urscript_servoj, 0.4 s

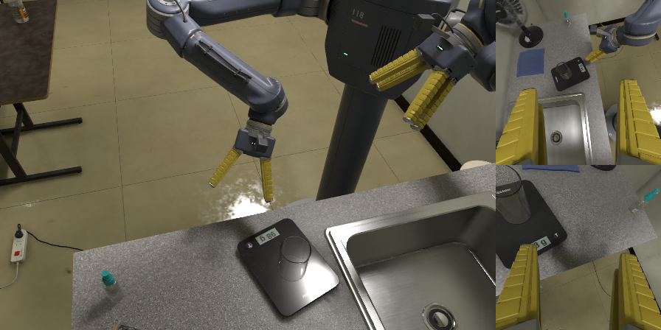R joints 96 31 -109 122 -164 83 51, 624 -69 1035, 68 16 -72, 43 -88 21, 110. L joints 93 50 -47 142 -126 113 13, 436 160 1304, 56 -41 -72, -65 -75 -9, 110. Camera 1100 272 1794, -55 -37 -74, -58 82 2
servoj([1.6769, 0.5329, -1.9048, 2.1264, -2.8666, 1.4469, 0.8982]) # right
rq_move(0) # right
servoj([1.6295, 0.8649, -0.8142, 2.4803, -2.2074, 1.9716, 0.2192]) # left
rq_move(0) # left

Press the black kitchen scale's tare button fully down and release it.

servoj([1.7275, 0.4596, -2.0420, 2.0368, -2.8576, 1.3418, 1.0176]) # right
servoj([1.6279, 0.8662, -0.8124, 2.4806, -2.2064, 1.9699, 0.2188]) # left
